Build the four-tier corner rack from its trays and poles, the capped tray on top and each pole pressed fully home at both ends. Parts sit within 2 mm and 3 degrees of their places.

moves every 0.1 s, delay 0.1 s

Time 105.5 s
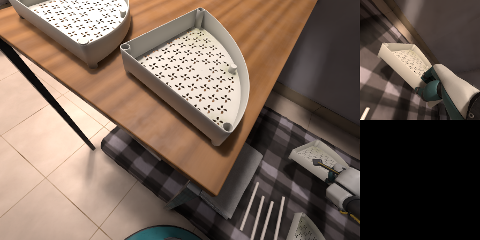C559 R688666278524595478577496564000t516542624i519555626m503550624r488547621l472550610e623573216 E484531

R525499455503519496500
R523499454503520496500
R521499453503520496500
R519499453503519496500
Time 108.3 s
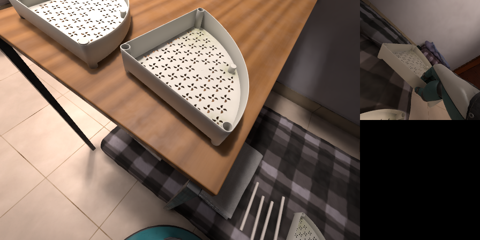C559 R701673178513595473570472435000t516542624i519555626m503550624r488547621l472550610e616580194 E484531

hold
R490501480500508497500
R481504461501516496500
R475506451502520496500
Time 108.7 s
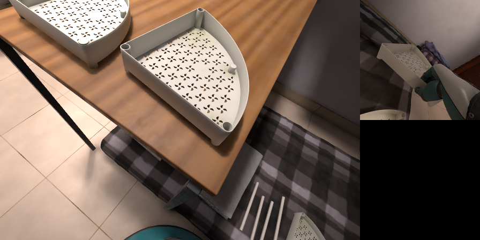C559 R699674173513595472565471430000t516542624i519554626m503551625r487548622l473550610e615582191 E484531

R474506454502520496500
R470507456501520496500
R467508457501520496500
R465508458501519496500
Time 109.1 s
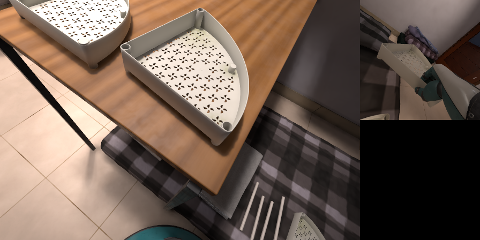C559 R688678154510595472541470414000t516542624i519555626m503550624r488547621l472550610e611584186 E484531

R463508459500520497500
R460509462500520498500
R458509464500520498500
R455510467500520498500
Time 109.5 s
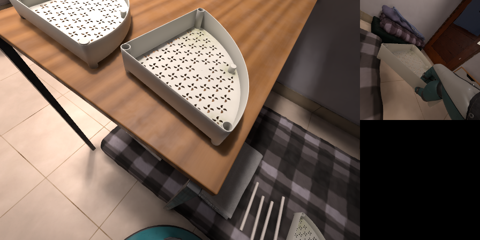C559 R672683138505596471514470406000t516542624i519555626m503550624r488547621l472550610e607586181 E484531

R453510468499520499500
R452510472499519499500
R450510473499519499500
R449510477499519500500
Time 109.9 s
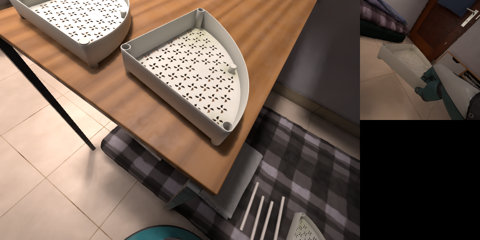C559 R652688126499595470487470405000t516542624i519555626m503550624r488547621l472550610e602588176 E484531

R447510479498520501500
R447510483498519502500
R446509485498518502500
R448508488498517502500
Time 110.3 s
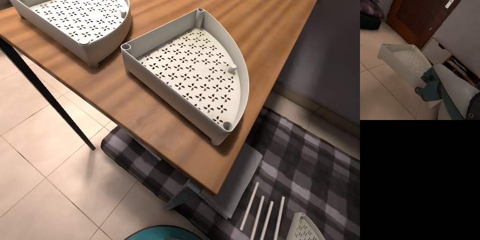C559 R630693117489595470462468413000t516542624i519555626m503550624r488547621l472550610e597592172 E484531

R453507491498516502500
R462505495499513502500
R472503497499509502500
R485500498499505501500
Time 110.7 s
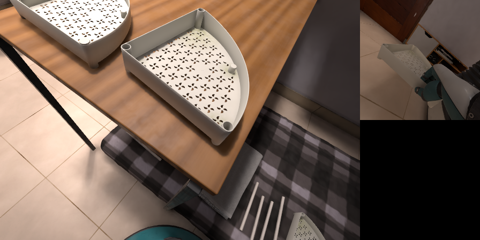C559 R612697115481594472446466423000t516542624i519555626m503550624r488547621l472550610e593594170 E484531

hold
hold
hold
hold
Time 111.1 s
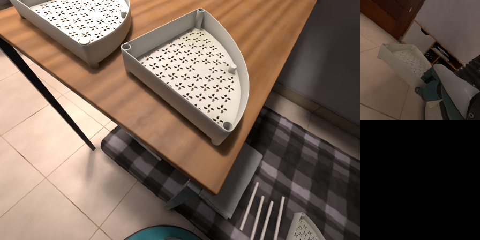C559 R610697114480594472444466425000t516542624i519555626m503550624r488547621l472550610e593594170 E484531

hold
hold
R500499500
hold
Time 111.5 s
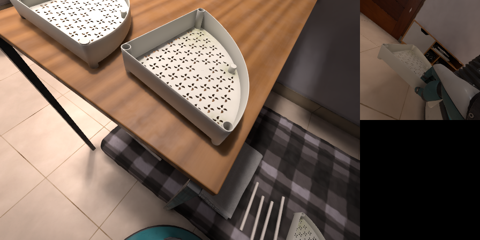C559 R610697114480594472444466425000t516542624i519555626m503550624r488547621l472550610e593594170 E484531

hold
hold
B499504500
B495516500
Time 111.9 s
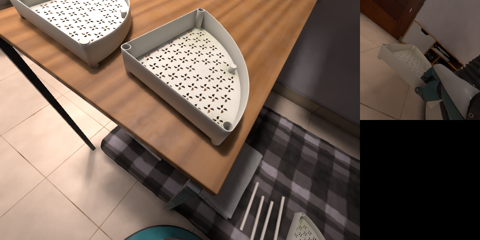C559 R610697114479594472444466425000t516542624i519555626m503550624r488547621l472550610e592595170 E484531

B490531500
B486544500
B485550499
B486547499
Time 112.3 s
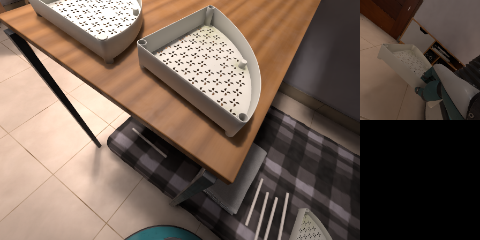C559 R610697114480594472444466425000t516542624i519555626m503550624r488547621l472550610e590594169 E483531

B488537500
B493521500
R501499502499500501500 B499507500
B504501500
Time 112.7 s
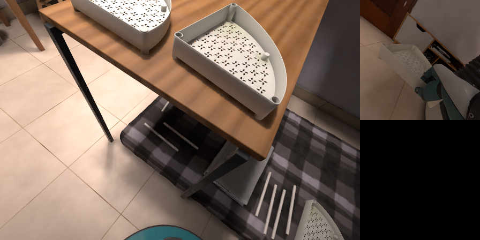C558 R611697115480594473444466425000t516542624i519555626m503550624r488547621l472550610e593595172 E484531

B508504500
B511509500
B515514500
B518517500
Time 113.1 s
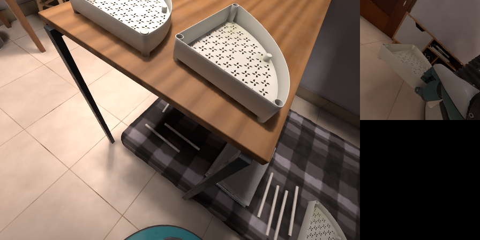C559 R610697114479594472444465425000t516542624i519555626m503550624r488547621l472550610e591595172 E483531

B522520500
B526522500
B529525500
B532528499
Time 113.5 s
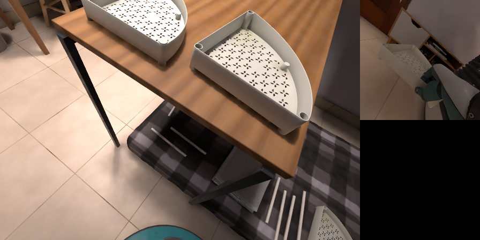C559 R610697115479594472444465425000t516542624i519555626m503550624r488547621l472550610e591595172 E484531

B535531499
B538533500
B542536500
B544539500
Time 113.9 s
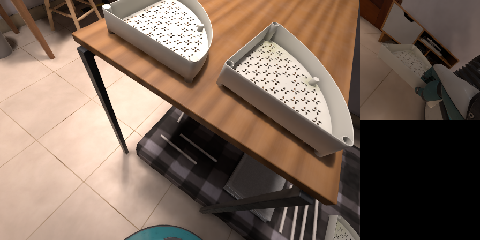C559 R610698115479594472444465425000t516542624i519555626m503550624r488547621l472550610e590595173 E484531

B546541500
B549542500
B551544499
B552545499
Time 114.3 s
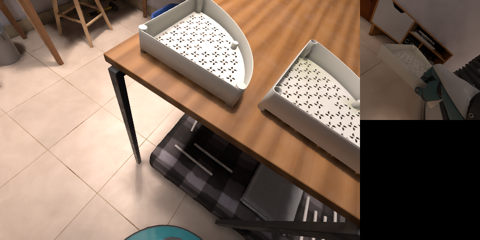C559 R610697115479594472444465425000t516542624i519555626m503550624r488547621l472550610e589595173 E484531

B554547500
B555548500
B556549500
B558550500
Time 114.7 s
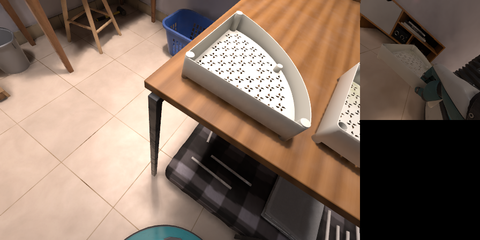C559 R610697114479594472444465425000t516542624i519555626m503550624r488547621l472550610e589595173 E484531

B558550500
B558551499
B559552499
B559552500
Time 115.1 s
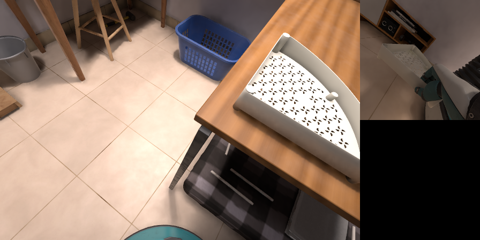C559 R610697114479594472444465425000t516542624i519555626m503550624r488547621l472550610e589595173 E484531

B558550500
B557550500
B556549499
B555548500
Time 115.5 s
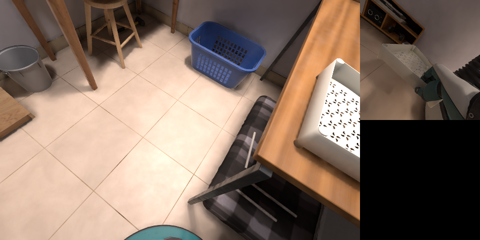C559 R610697114479594472444465425000t516542624i519555626m503550624r488547621l472550610e589595173 E484531

B554547500
B553546500
B551544499
B549542499
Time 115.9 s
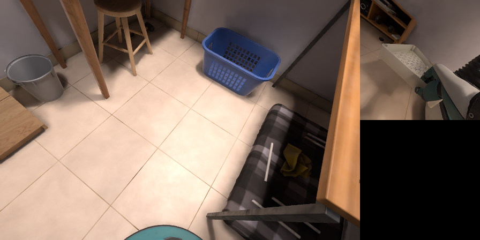C559 R610697114479594472444465425000t516542624i519555626m503550624r488547621l472550610e590595173 E484531

B547541500
B544539500
B541536500
B539533500
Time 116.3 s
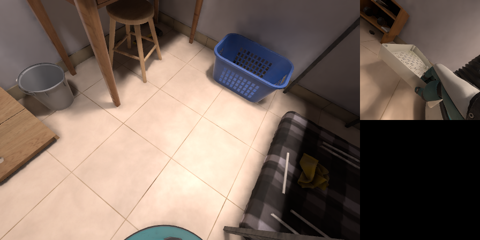C559 R610697114479594472444465425000t516542624i519555626m503550624r488547621l472550610e590595172 E484531

B536531500
B533528499
B529526499
B526523500
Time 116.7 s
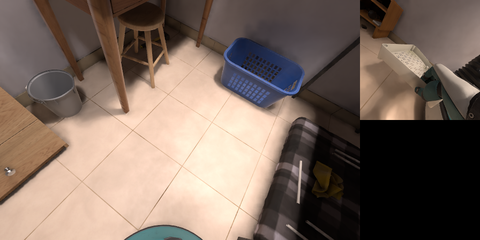C559 R610697114479594472444465425000t516542624i519555626m503550624r488547621l472550610e591595172 E484531

B522520500
B519516500
B515513500
B511509500
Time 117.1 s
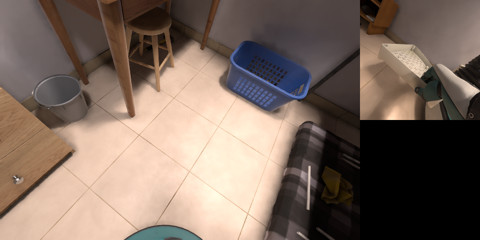C559 R610697114479594472444465425000t516542624i519555626m503550624r488547621l472550610e592595171 E484531

B507506500
B504503500
B504502498
B508502492
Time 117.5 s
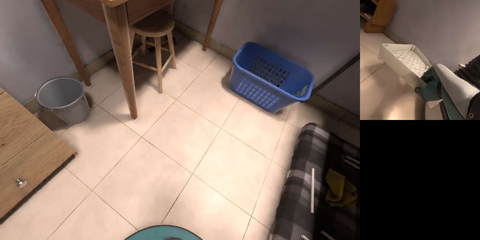C559 R610697114479594472444465425000t516542624i519555626m503550624r488547621l472550610e592595171 E484531

B516503485
B525504478
B532505471
B539506465
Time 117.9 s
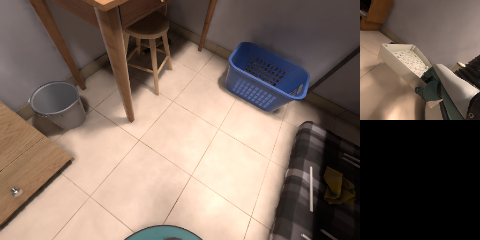C559 R610698115479594472444465425000t516542624i519555626m503550624r488547621l472550610e591595172 E484531

B545507460
B550508455
B554509450
B557509448
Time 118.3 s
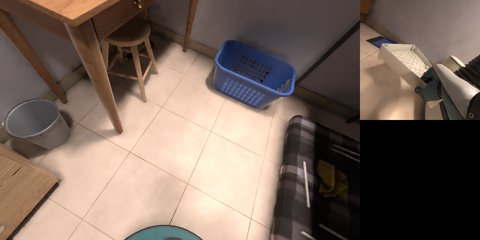C559 R610697114479594472444465425000t516542624i519555626m503550624r488547621l472550610e591595172 E484531

B560509446
B562509445
B561509445
B559508446
